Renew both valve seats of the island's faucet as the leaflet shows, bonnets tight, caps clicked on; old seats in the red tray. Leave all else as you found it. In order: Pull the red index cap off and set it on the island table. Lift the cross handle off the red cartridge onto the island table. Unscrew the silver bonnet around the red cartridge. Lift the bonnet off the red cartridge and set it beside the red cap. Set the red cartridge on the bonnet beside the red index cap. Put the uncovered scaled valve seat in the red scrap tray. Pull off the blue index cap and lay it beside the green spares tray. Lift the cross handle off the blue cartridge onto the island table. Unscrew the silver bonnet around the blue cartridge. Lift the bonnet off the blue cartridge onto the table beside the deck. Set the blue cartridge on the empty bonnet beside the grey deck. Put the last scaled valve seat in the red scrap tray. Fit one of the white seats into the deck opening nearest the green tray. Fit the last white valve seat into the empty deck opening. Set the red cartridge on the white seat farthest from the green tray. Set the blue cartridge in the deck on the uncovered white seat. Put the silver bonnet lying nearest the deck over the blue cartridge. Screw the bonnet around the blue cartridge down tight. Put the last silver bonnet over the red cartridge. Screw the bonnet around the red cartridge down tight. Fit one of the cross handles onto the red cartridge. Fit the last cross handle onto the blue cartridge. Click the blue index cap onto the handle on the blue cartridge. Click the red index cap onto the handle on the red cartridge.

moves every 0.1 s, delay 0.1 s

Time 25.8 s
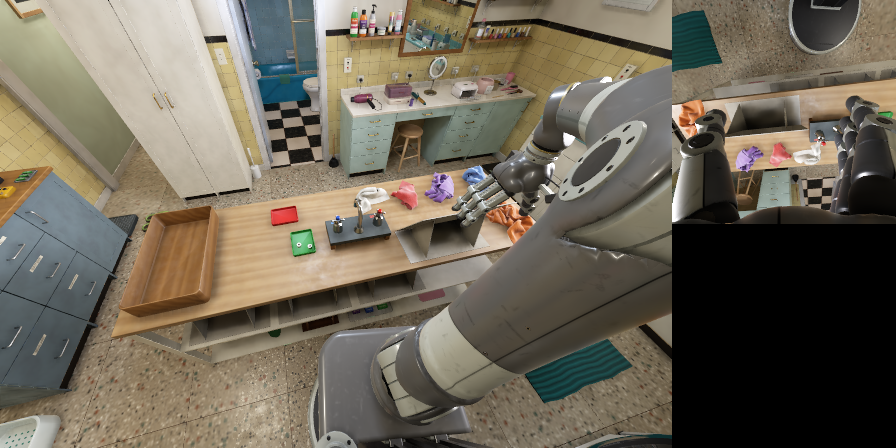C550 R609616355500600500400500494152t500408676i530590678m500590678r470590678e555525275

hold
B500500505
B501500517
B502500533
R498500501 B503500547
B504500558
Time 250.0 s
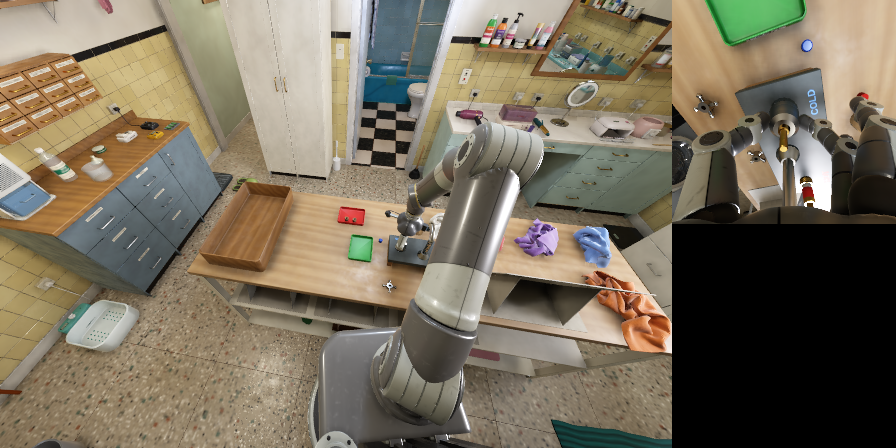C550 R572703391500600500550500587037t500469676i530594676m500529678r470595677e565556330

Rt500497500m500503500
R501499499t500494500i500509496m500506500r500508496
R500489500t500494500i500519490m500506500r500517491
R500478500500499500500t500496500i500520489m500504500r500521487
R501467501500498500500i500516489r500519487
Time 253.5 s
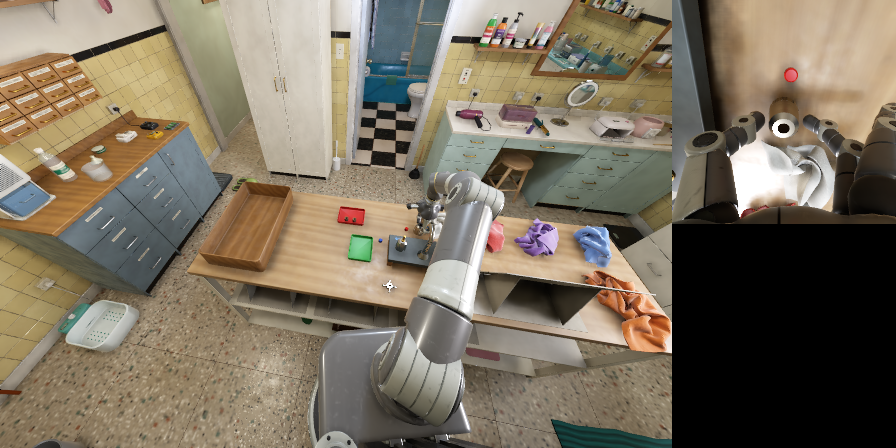C550 R605720426500600500509500600052t500462676i530623659m500537678r470623658e582598345

hold
Rt500504500i500502498m500496500r500501499
Rt500505500m500495500
Rm500495500
R501500500t500505500i500502498m500495500r500502498
Rt500505500m500495500
Rt500501500m500495500
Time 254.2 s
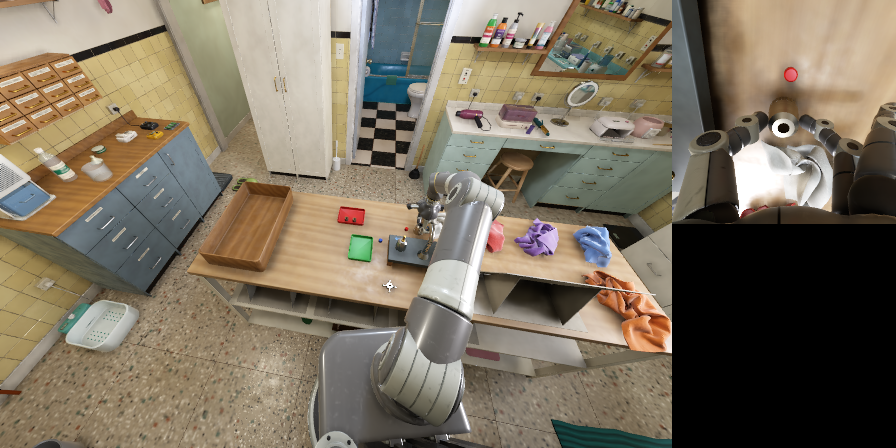C550 R605720426500600500509500600041t500467676i530622659m500531678r470622659e582598345

Rt500502500m500496499
Rt500507498i500500499m500489497r500499500
R500500500500499500500t500512497i500496503m500482494r500496503
R500498500t500514496i500493506m500480493r500493506
R500495500t500514496i500494505m500479493r500494505
R500487500t500514496i500495503r500495503
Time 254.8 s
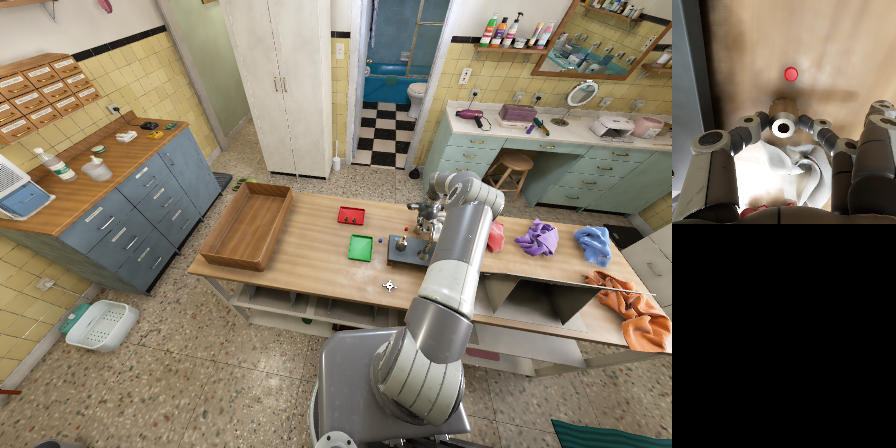C550 R605719426500600500508500600037t500469676i530614666m500528678r470614666e582598345

R502477499500498500500i500496503r500496503
R506464499500496500500i500497502r500498502
R511455498499495500500
R517451496499494500500
R523452494500494500500r500498501
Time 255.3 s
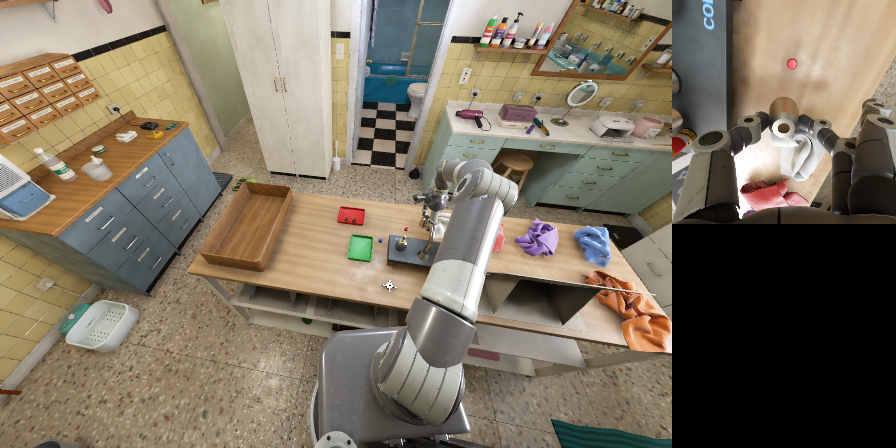C550 R608702425500600500502500600036t500469676i530608670m500528678r470608670e582589342

R527455491500493500500i500499501r500496502
R528457489499492500500
R529460485499493500500r500496502e512484483
R529462479500494500500i500500499r500495503
R527464472500495500500
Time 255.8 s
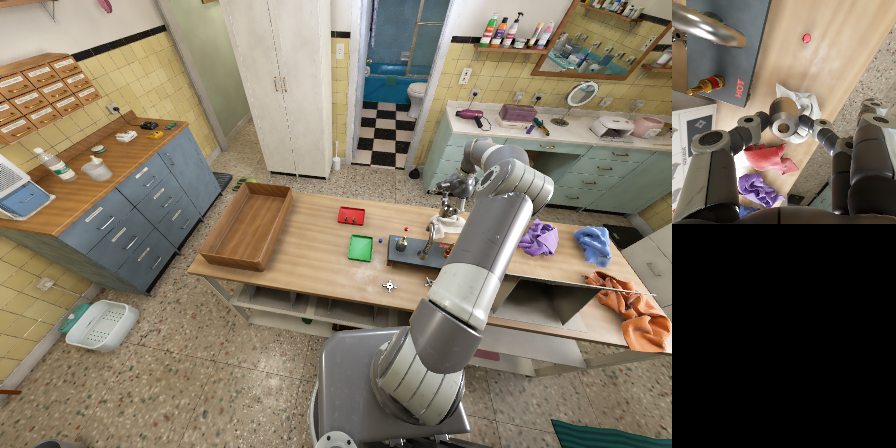C551 R624678419500600500488500599036t500469676i530606672m500528678r470603673e587577333

R521468465499496500500
R510476459
R500485453
R490497452
R482508455
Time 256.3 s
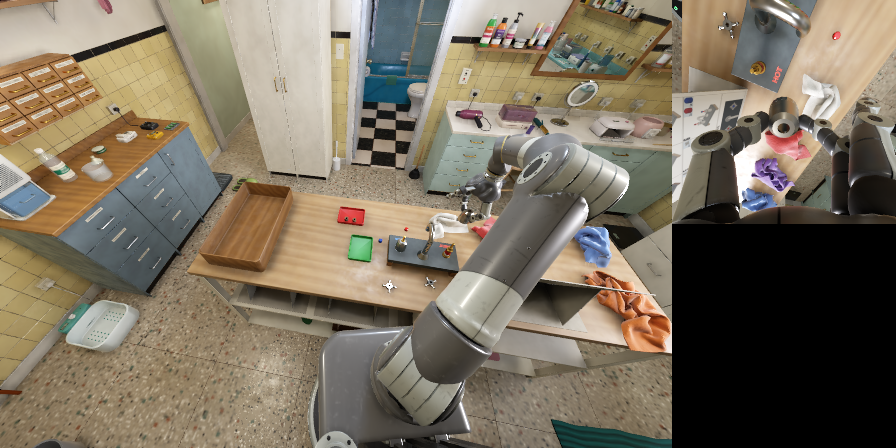C550 R630665397501600501483500599036t500469676i530602674m500528678r470600675e589559317

R479518464499500501500
R482523474
R489523485
R494520494
R498514498
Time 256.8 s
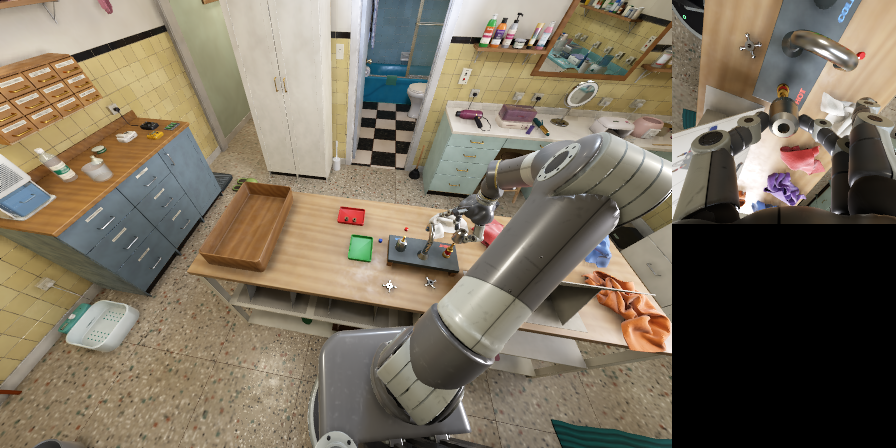C550 R621676382500600500484500599036t500469676i530602674m500528678r470599675e586550308

R500508500
R500502500
hold
hold
R500500500
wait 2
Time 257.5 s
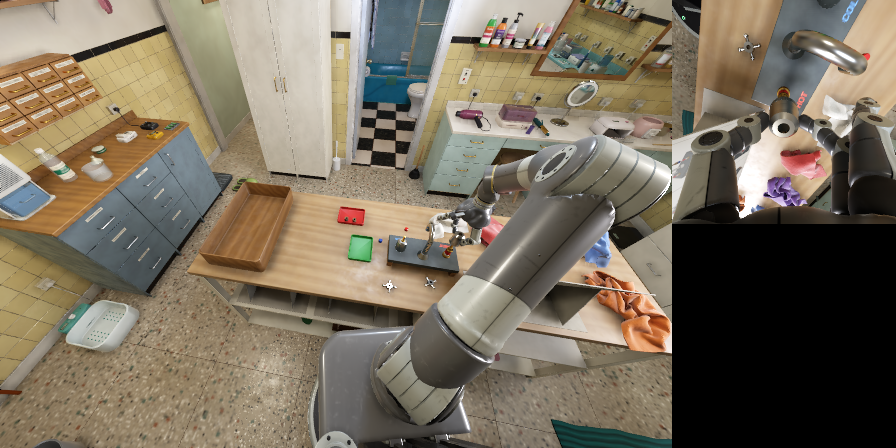C550 R621679381500600500484500599036t500469676i530602674m500528678r470599675e587552310

R500508499
R499518499
R499526499
R500529500e510514507
R500530500
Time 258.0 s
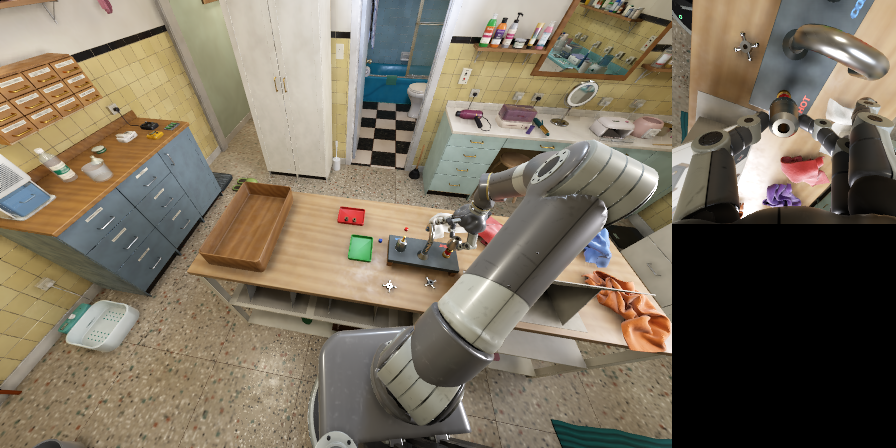C550 R621688381500600499484501599036t500469676i530602674m500528678r470599675e589555312

R500529500
R500524500
R499518500
R499511499
R500506499
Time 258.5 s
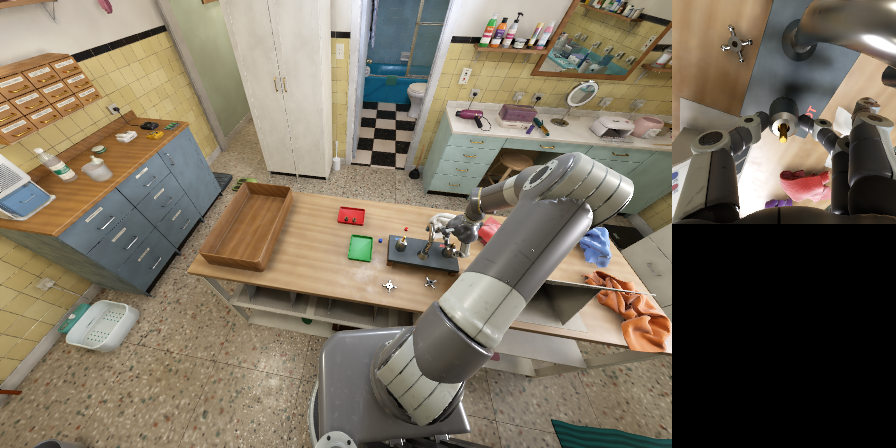C550 R621701381500600499484501599036t500469676i530602674m500528678r470599675e593563316

hold
hold
hold
R500499500500508500500
R501499500500518500500
R501499500500533500500
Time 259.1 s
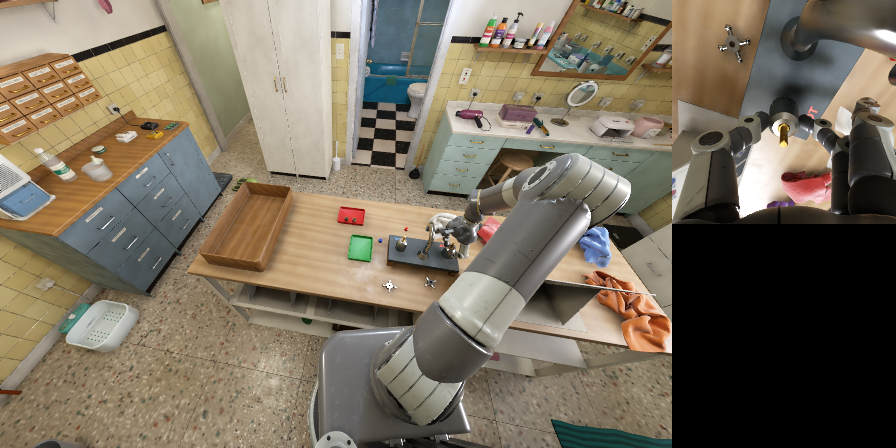C550 R621702381500600500488500599036t500469676i530602674m500528678r470599675e593563317

R501500499500546500500
R500500499500552499500
R500499500500554499500
R500500500500554500500
R500500499500553500500e487500510
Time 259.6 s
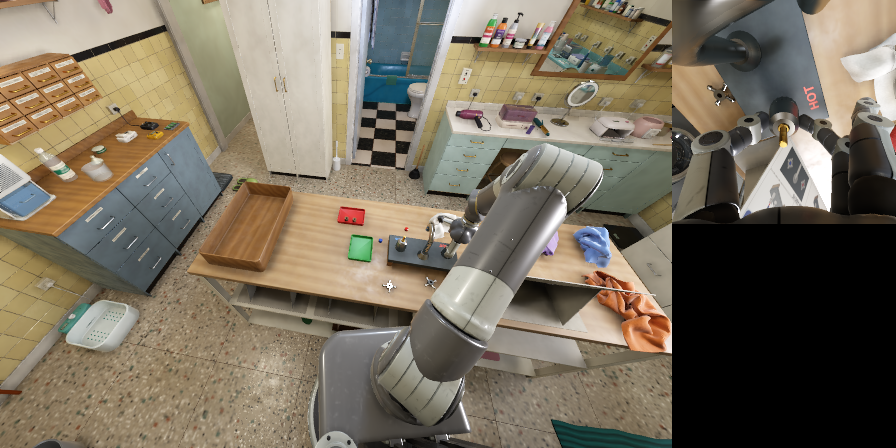C550 R621702381500600500568500574036t500469676i530602674m500528678r470599675e585562323

R500499499500552500500
R500500499500553500500
R500500500500553500500
R500499500500549499500
R500499500500530499500
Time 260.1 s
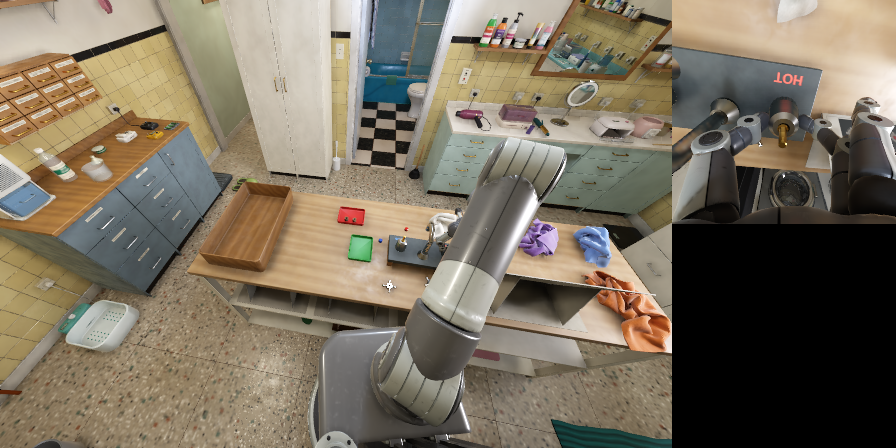C550 R621703381500600500598500479036t500469676i530602674m500528678r470599675e577562329

hold
hold
hold
R500500500500500500500t500507498i500503498m500490497
Rt500499500i500501500m500499500
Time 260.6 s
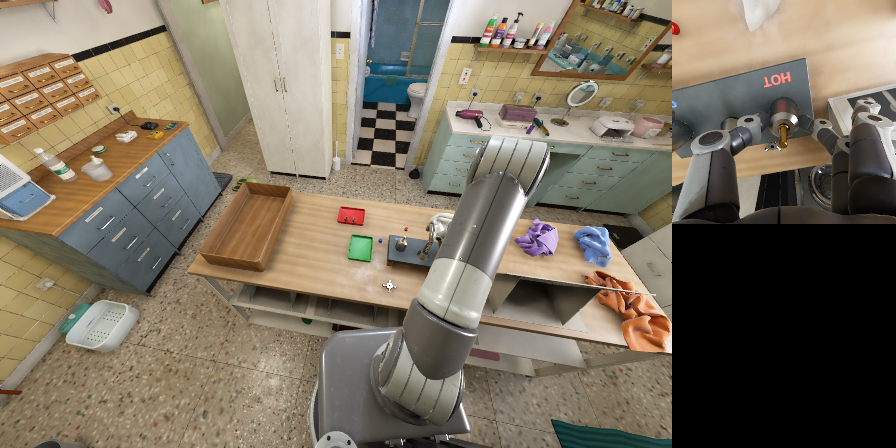C550 R621703381500600500589500454036t500469676i530602674m500528678r470599675e574562331

R500500500500497500500t500498500m500501500
R500500500500492500500t500497500m500503500
R500500500500476500500t500497500m500504500
R500500499500460500500t500496500m500504500r500502499
R500500499500453500500t500497500i500511493r500512492
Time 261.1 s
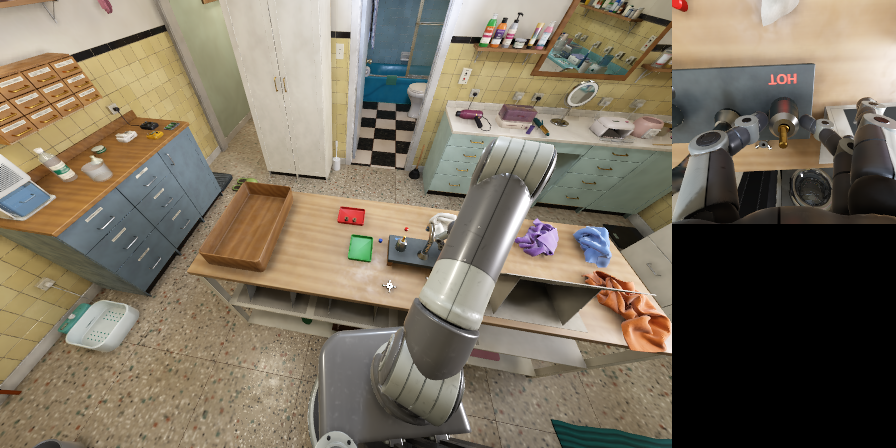C550 R621703381500600500598500480044t500465676i530602674m500532678r470600675e576562330

R500500500499452500500i500512492m500502500r500518488
R500500500499452500500i500517487r500518487
R500500500500453501500i500511492r500514490e519501487
R500500500500453501500i500509493r500509493
R501500500500453500500i500508493
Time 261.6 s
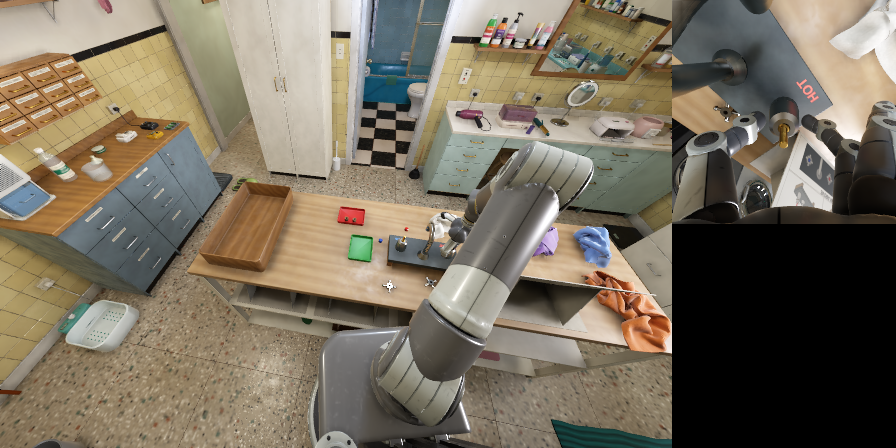C550 R621703381500600500575500567048t500463676i530618663m500535678r470621660e584562324

R499500500500452500500r500502498
R499500500500453500500
R501500499500453500500
R501500499500456500500r500503497
R500499500500473500500
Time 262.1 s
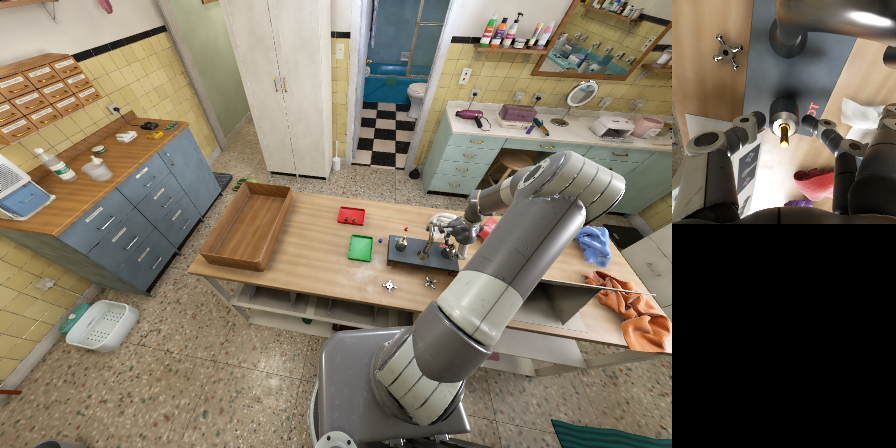C550 R621703381500600500492500600049t500463676i530624657m500535678r470621660e592563318

hold
hold
hold
Rt500505500m500495500r500503497
hold
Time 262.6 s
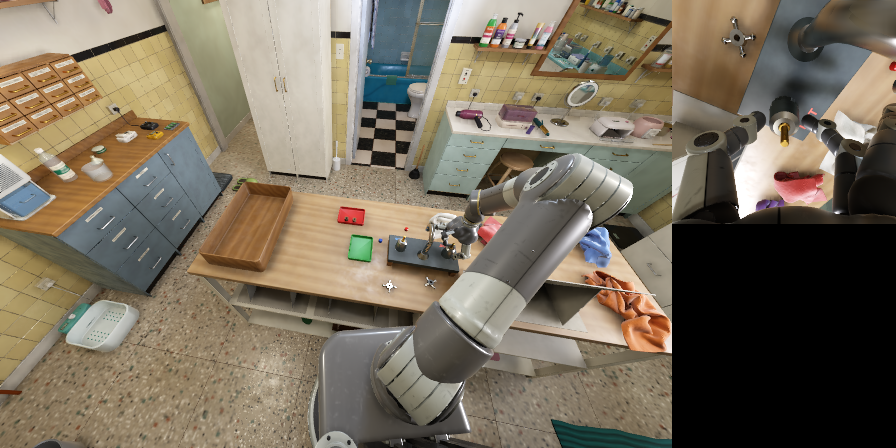C550 R621702381500600500476500597048t500463676i530624657m500535678r470622660e594563317

R500500500500501500500t500505500m500495500
R500500500500503500500t500505500m500495500
R500500500500505500500t500505500m500499500
R500500500500509500500t500501500m500499500
R500500500500525500500t500505499i500498502m500491498r500502498e496500503
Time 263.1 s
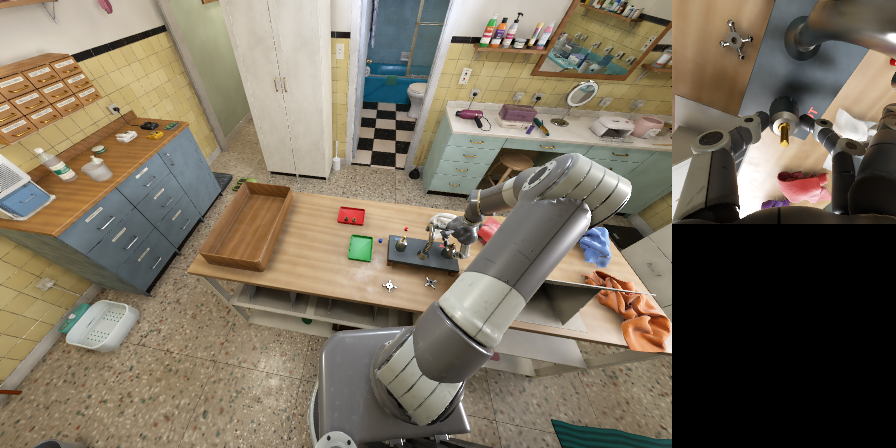C550 R621703381500600500483500598038t500469676i530624657m500530678r470621660e593563317

R500500500500540500500t500509497i500494505m500483495r500498501
R500500500500546500500t500513496i500493506m500478493r500494505
R500500500500547500500i500492506r500493505
R500500500500547500500t500514496i500492506m500479493r500495504
R500500500500547500500i500492506r500496503
